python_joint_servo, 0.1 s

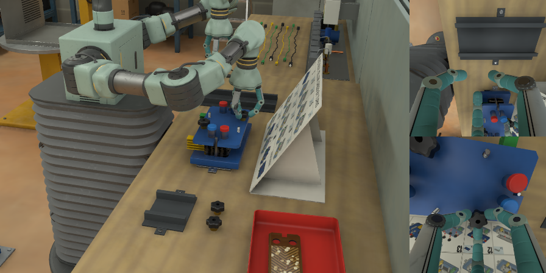R joints 96 25 -76 92 -130 132 134, 503 -97 105, -3 4 -100, 38 93 3, 27, tips 0 -21 145, 19 11 146, -20 12 146. L joints 107 39 -72 121 -114 136 67, 369 164 175, 0 -1 -100, 86 51 0, 43, tips 0 29 147, 26 -15 146, -25 -15 146. Torso joints 249. Base. Camera 688 -1395 692, -20 87 -46, 97 23 1
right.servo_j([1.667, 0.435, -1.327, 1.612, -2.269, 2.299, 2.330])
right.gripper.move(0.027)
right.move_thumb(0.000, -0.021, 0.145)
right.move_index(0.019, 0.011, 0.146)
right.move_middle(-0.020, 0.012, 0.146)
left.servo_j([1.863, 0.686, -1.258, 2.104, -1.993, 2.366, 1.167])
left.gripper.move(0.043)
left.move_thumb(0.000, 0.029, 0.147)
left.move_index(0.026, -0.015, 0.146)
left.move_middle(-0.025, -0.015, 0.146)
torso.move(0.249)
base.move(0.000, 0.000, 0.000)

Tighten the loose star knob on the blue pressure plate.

right.servo_j([1.684, 0.433, -1.333, 1.602, -2.250, 2.291, 2.262])
right.gripper.move(0.014)
right.move_thumb(0.000, -0.017, 0.143)
right.move_index(0.014, 0.008, 0.143)
right.move_middle(-0.015, 0.008, 0.143)
left.gripper.move(0.044)
left.move_thumb(0.000, 0.030, 0.147)
left.move_middle(-0.026, -0.015, 0.146)
